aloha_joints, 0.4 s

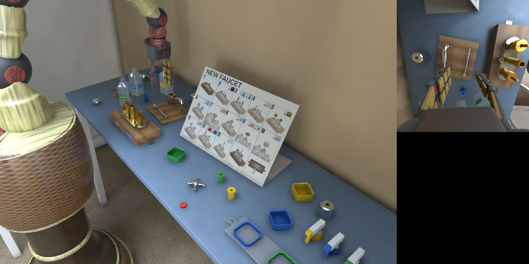R joints -3 17 32 92 0 40 88, 586 27 150, -1 0 -100, -100 -8 1, 64. Torso joints 280. Base. Camera -104 -1052 809, 52 62 -59, 77 -64 0
[-0.048, 0.288, 0.563, 1.597, 0.000, 0.701, 1.540, 0.48, 0.280, 0.000, 0.000, 0.000]

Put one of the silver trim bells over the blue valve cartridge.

[-0.017, 0.539, 0.478, 1.319, 0.001, 0.802, 1.273, 0.48, 0.280, 0.000, 0.000, 0.000]
